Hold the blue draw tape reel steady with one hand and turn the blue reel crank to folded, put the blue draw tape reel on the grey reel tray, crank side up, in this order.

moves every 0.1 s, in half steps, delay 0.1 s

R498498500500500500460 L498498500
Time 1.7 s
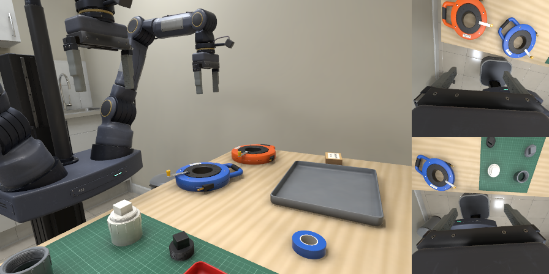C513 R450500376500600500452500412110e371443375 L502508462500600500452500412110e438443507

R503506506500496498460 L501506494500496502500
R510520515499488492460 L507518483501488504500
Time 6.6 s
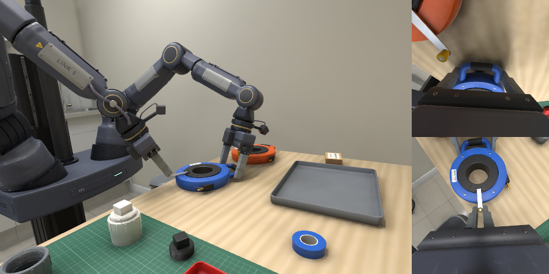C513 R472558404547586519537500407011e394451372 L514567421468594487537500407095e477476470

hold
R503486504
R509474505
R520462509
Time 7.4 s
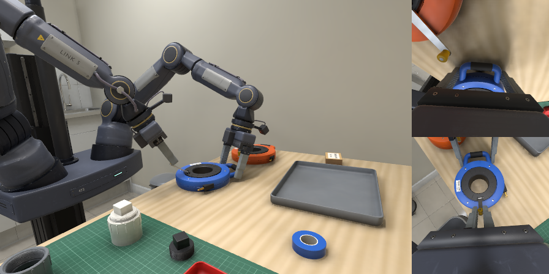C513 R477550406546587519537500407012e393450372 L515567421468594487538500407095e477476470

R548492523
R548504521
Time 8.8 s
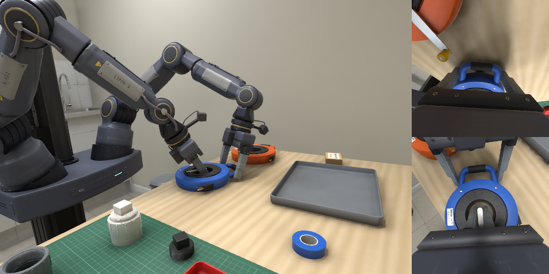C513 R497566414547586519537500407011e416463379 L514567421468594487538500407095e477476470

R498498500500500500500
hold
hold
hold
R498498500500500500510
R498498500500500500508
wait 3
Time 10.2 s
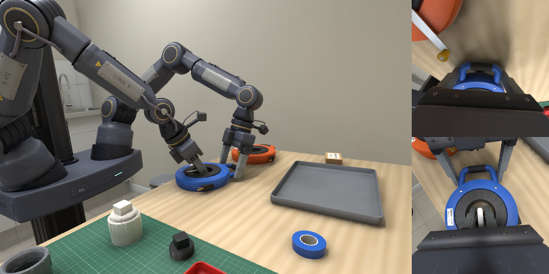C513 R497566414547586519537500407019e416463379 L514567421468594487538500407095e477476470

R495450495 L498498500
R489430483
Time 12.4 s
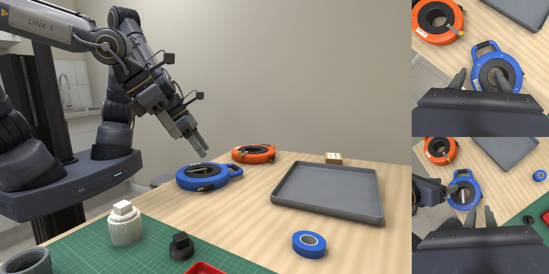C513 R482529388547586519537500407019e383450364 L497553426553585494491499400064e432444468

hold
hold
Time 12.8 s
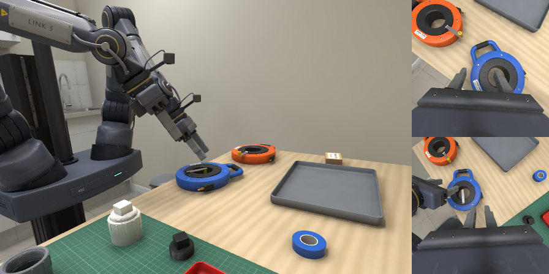C513 R482529388547586519537500407019e383450364 L497554426555583494489500401064e430444465

L497528505500498500500
L497538505
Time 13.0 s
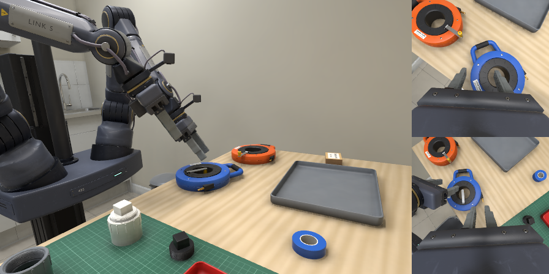C513 R482529388547586519537500407019e383450364 L497555426555583494489500401064e430444464

L498538502
L498532500
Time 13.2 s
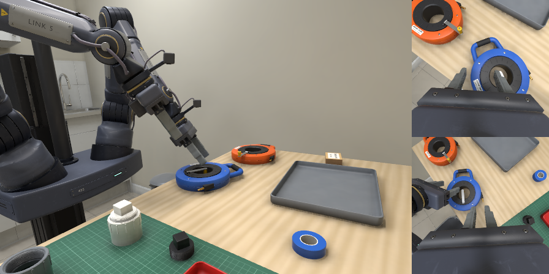C513 R482529388547586519537500407019e383450364 L497559427555583494490500400064e430446459

L498522500
L498512502e499510482
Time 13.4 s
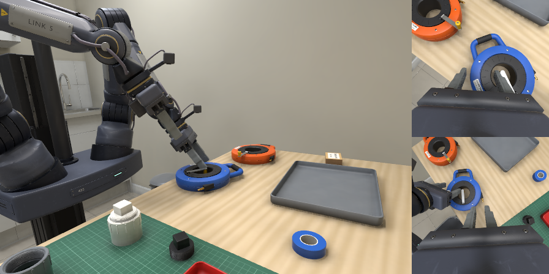C513 R482529388547586519537500407019e383450364 L497562427555583494490500400064e429448454

Le503504493
hold
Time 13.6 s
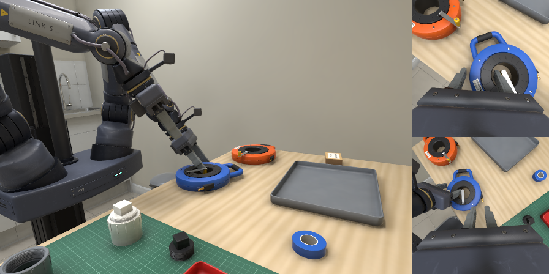C513 R482529388547586519537500407019e383450364 L497564427555583494490500400064e428449452

L498498500500500500460
L498498500500498500460
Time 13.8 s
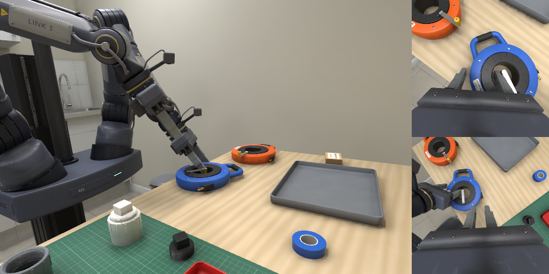C513 R482529388547586519537500407019e383450364 L497564427555583494490500400064e428449452

L500498502500498498460
L500500502500500498460
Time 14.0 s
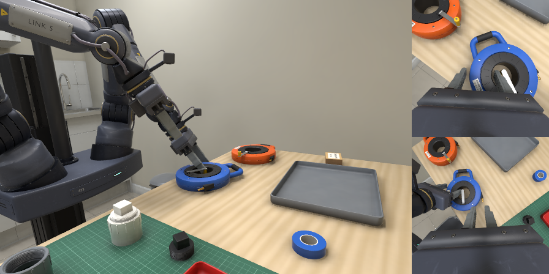C513 R482529388547586519537500407019e383450364 L497564427555583495491500400062e428449452

L498500502500502500490
L498500502500500500490
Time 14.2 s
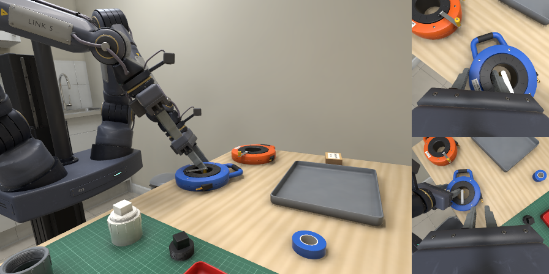C513 R482529388547586519537500407019e383450364 L497564427556583495491500400053e428449451

L498500502500500500490
hold
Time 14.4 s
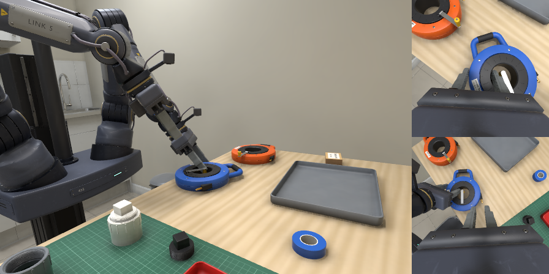C513 R482529388547586519537500407019e383450363 L497564427556583495491500400053e428449452

hold
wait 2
L498478500
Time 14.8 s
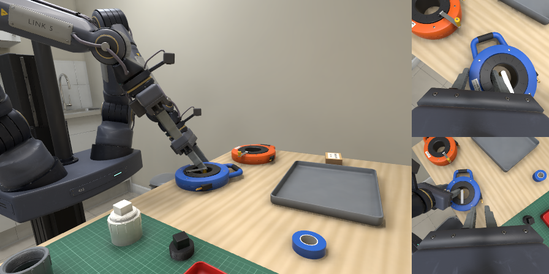C513 R482529388547586519537500407019e383450364 L497564427556583495491500400053e428449452

L502454500
L517432493
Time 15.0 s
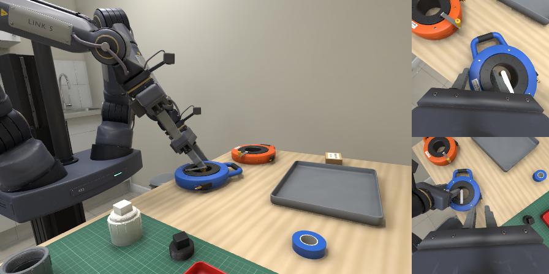C513 R482529387547586519537500407019e383450364 L497562427556583495491501400053e428449453

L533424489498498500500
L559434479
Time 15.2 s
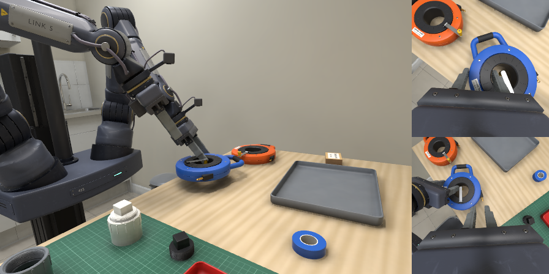C513 R482529388547586519537500407019e383450364 L499555426556583495491501400053e431445461

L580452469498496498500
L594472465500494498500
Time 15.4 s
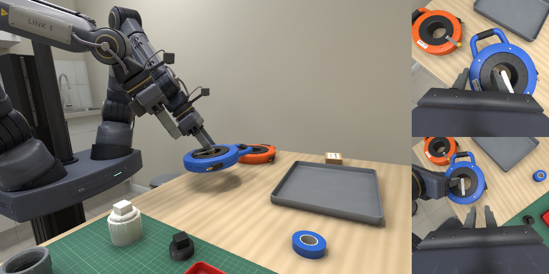C513 R482529388547586519537500407019e383450364 L506548423555583496492500400053e435444468

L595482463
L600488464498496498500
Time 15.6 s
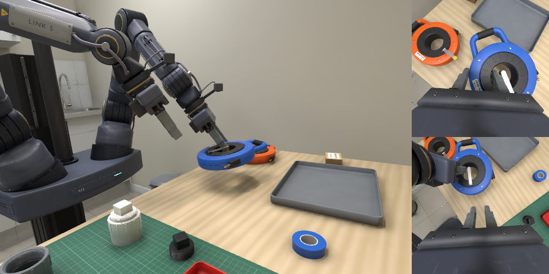C513 R482529388547586519537500407019e383450364 L519546419555583498494501400053e443449465

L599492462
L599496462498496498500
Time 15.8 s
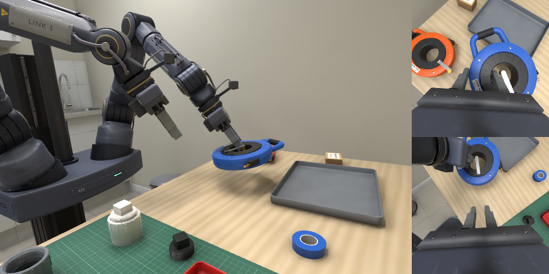C513 R482529388547586519537500407019e383450364 L527546416555583498496501400052e446451463

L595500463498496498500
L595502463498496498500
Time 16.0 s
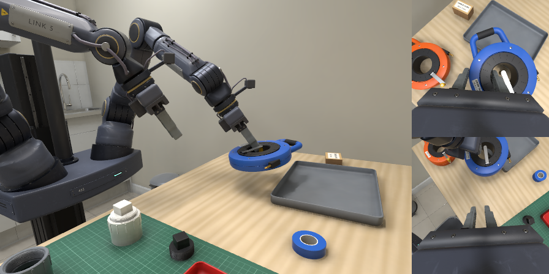C513 R482529388547586519537500407019e383450364 L537546412555583500497501400052e453457460

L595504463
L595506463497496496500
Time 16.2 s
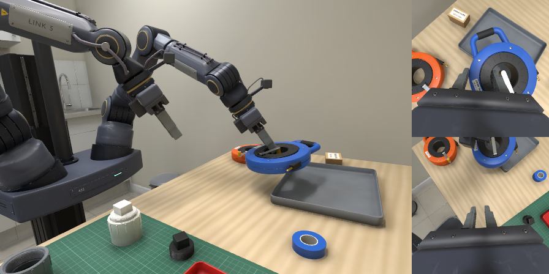C513 R482529388547586519537500407019e383450364 L547547408555584500499501400052e460464457

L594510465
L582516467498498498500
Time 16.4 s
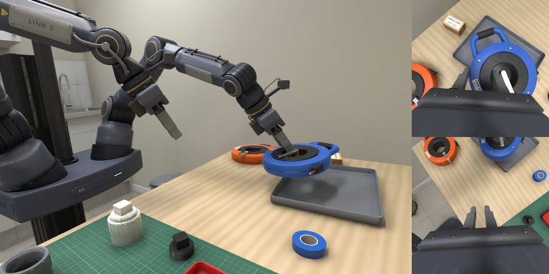C513 R482529388547586519537500407019e383450364 L557548404555583501500501400052e466473453

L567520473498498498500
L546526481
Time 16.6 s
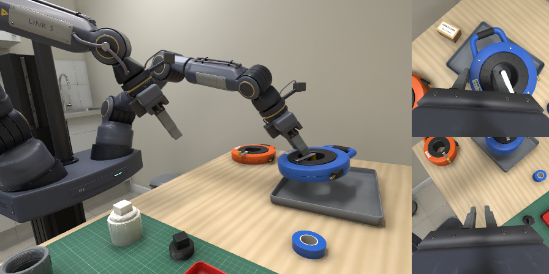C513 R482529388547586519537500407019e383450364 L566550401555584501501501400052e472484450

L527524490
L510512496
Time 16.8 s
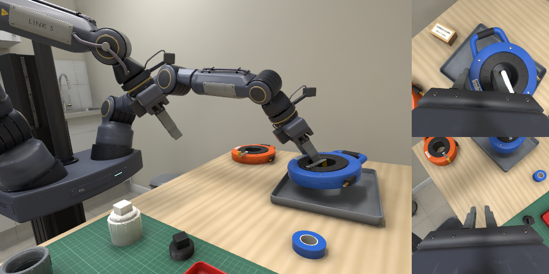C513 R483529388547586519537500407019e383450364 L570554399555583502501501400052e475495447

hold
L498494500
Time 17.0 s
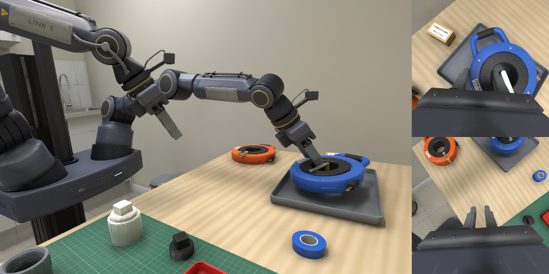C513 R482529388547586519537500407019e382450364 L571555399556583501501501400052e476499446

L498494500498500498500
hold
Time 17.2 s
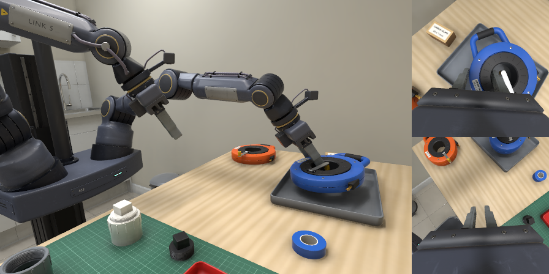C513 R482529388547586519537500407019e382450364 L571555399556583501501501400052e476498446

hold
L498508500
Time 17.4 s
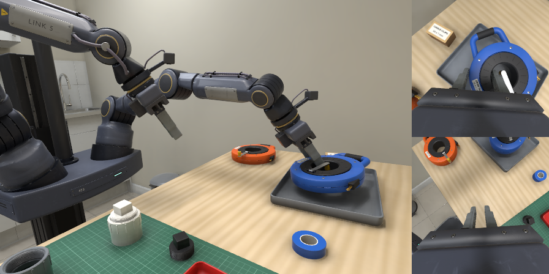C513 R482529388547586519537500407019e382450364 L571555399556583501501500400052e476498446

L498522498
L498532500
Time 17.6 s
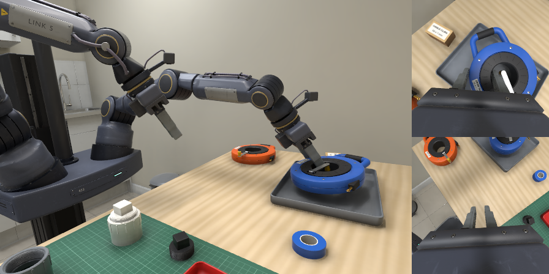C513 R482529388547586519537500407019e383450364 L571557399556583501501500400052e476498446

L498530500496500499500
L496524501
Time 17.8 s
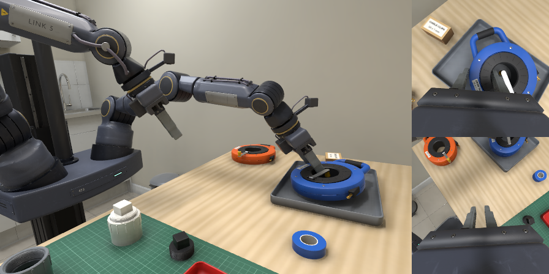C513 R482529388547586519537500407019e383450364 L571560399556583501502500400052e476500446

L496522501
L496520501
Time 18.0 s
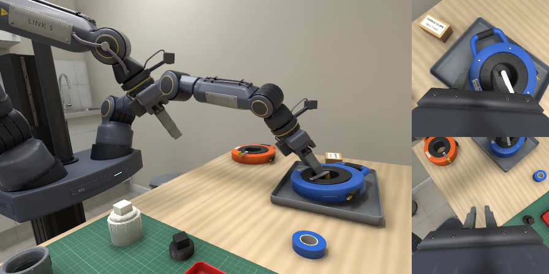C513 R482529388547586519537500407019e383450364 L571561399556583499502497400053e477500446

hold
hold
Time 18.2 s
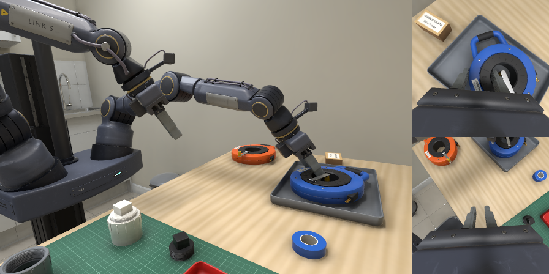C513 R482529388547586519537500407019e383450364 L571562398555583499502497400053e477500446

hold
L496496503498500500500
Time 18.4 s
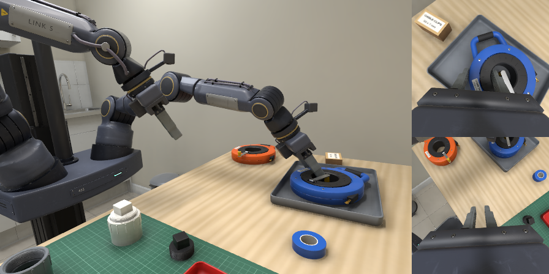C513 R482529388547586519537500407019e383450364 L571563398556583499502497400053e477501446

hold
hold
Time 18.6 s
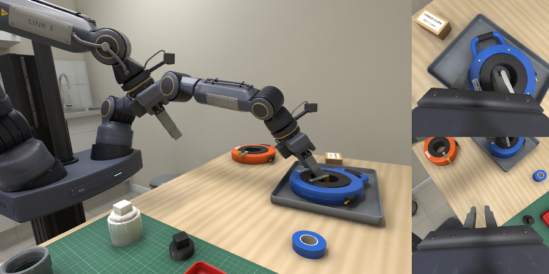C513 R482529388547586519537500407019e383450364 L571563399555584499502497400053e477500446

L498494500500500498500
hold
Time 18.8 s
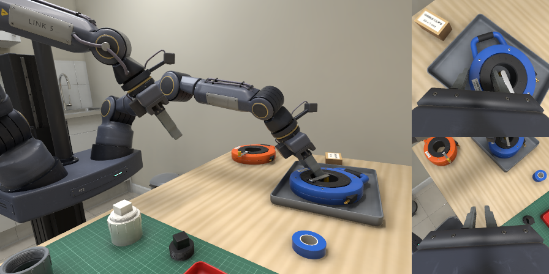C513 R482529388547586519537500407019e383450364 L571563399555583499502497400053e477500447

L498498500500500500510
L498498500500500500509
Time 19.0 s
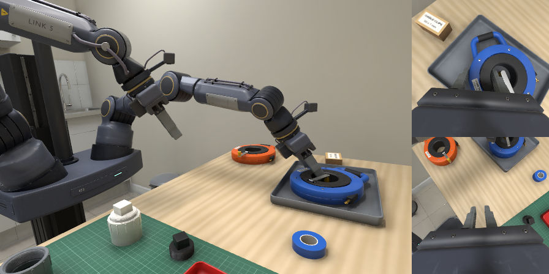C513 R482529388547586519537500407019e382450364 L571563399556583499502497400053e477500446

hold
hold
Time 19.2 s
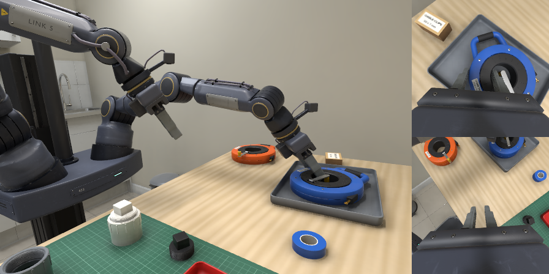C513 R482529388547586519537500407019e383450364 L571563399555583499502498400053e477501446

hold
hold
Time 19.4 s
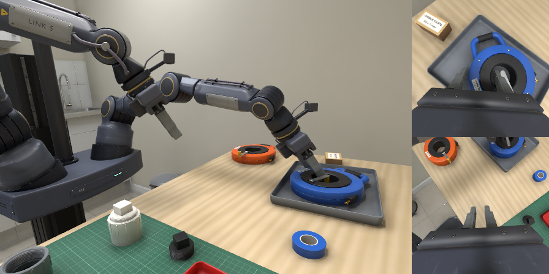C513 R482529388547586519537500407019e383450364 L571563398555583499502497400062e477501446

L498494502
L496482503504502497500
L494464503
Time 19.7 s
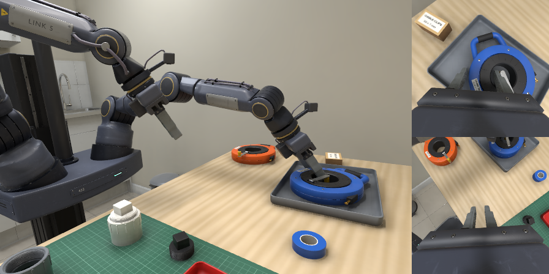C513 R482529388547586519537500407019e383450364 L571562399555583499502498400062e477501446

L491440505
L483424511
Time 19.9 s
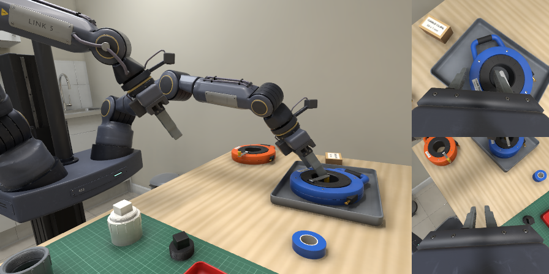C513 R482529388547586519537500407019e383450364 L571559399556583500501499400062e476499446

L471416519
L457416525
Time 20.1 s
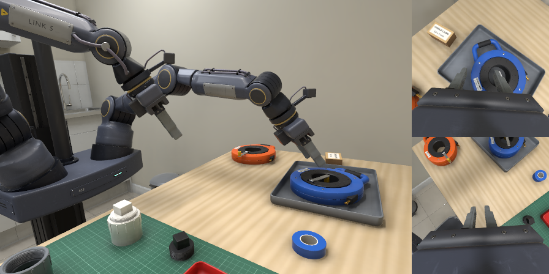C513 R482529388547586519537500407019e383450364 L570551399556583500501499400062e475493447

L448422530
L444434533
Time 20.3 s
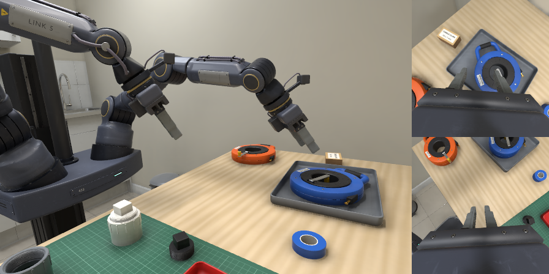C513 R482529388547586519537500407019e383450364 L566543402557582500501499400062e472483450

L452450530
L465468522
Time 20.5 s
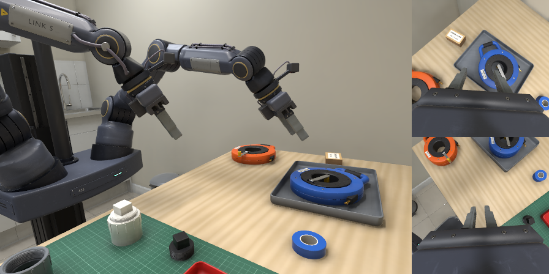C513 R482529388547586519537500407019e383450364 L560536405557582500501499400062e467473454

L481484511
L493494505
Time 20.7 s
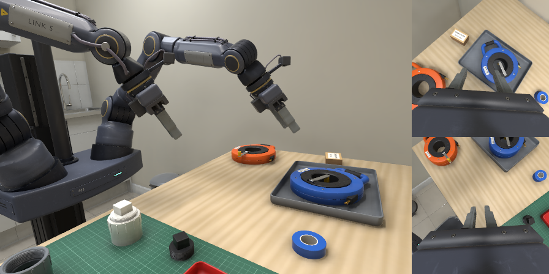C513 R482529388547586519537500407019e383450364 L556532407557582500501499400062e464468457

hold
hold
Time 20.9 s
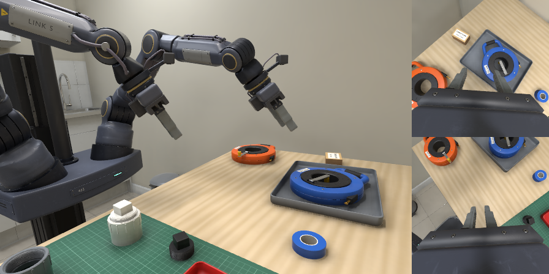C513 R482529388547586519537500407019e383450364 L556532408556583500501499400062e463467457

hold
hold
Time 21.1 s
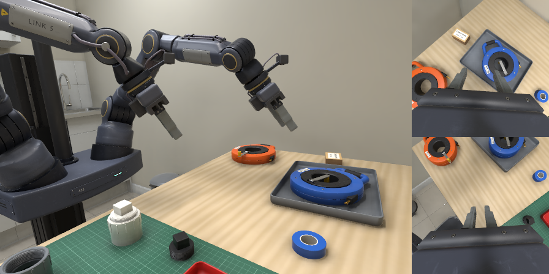C513 R482529388547586519537500407019e383450364 L556532408556583500501499400062e463467457

hold
hold
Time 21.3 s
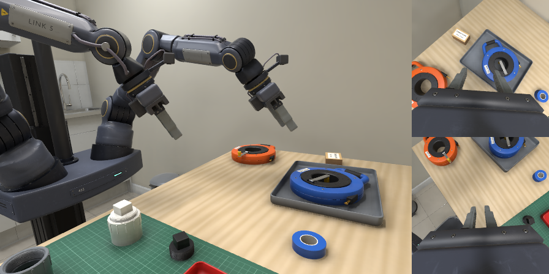C513 R482529388547586519537500407019e383450364 L556532408556583500501499400062e463467457

hold
hold
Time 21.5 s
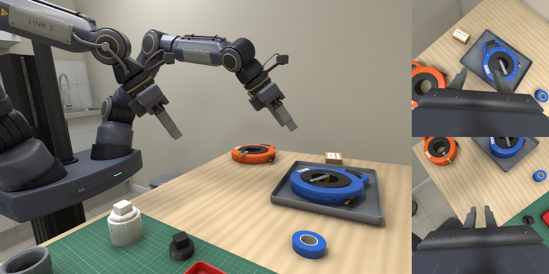C513 R482529388547586519537500407019e383450364 L556532408556583500501499400062e463467457

hold
hold
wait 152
done
